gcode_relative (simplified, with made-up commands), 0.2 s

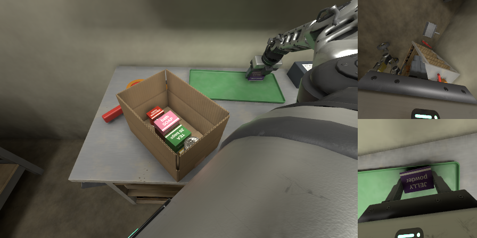R 311 -759 841, 27 -23 -93, -65 -76 0, 69. L 388 351 1092, 22 -13 -97, 84 -48 26, 0. Base. Head -43 53. Camera 94 -51 1339, 44 -41 -80, -68 -73 0

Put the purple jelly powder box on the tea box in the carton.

T1 G91 G1 X0.1 Y1.5 Z24.5 A0.0 B0.1 C0.4 S59.3
T2 G91 G1 X0.0 Y0.0 Z0.0 A0.0 B0.0 C0.0 S0.5
